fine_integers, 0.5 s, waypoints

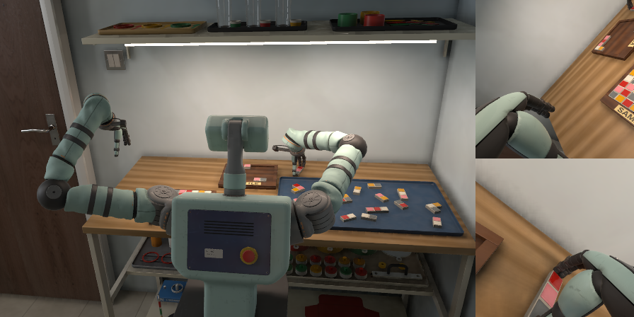R 703 -173 854, 0 0 -100, 95 -31 0, 78, tips 13 -7 104, 18 83 105, 4 85 105. L 334 420 1092, 0 0 -100, -100 0 0, 81, tips 13 10 103, 18 -89 104, 3 -90 105. Base. Camera -918 -186 1643, 90 15 -41, 15 -99 -3
70320,-17346,85403,25448,18410,-22,7822,1271,-663,10434,1752,8324,10522,373,8513,10501,33371,41997,109175,22189,-22155,0,8060,1274,1031,10332,1779,-8903,10426,345,-8953,10525,0,0,0

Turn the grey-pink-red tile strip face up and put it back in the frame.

70322,-17341,85404,25447,18410,-24,5612,1275,545,10604,1753,7562,10624,376,7861,10548,33367,41990,109177,22196,-22161,-20,8060,1274,1031,10332,1779,-8903,10426,346,-8953,10525,7,-2,1
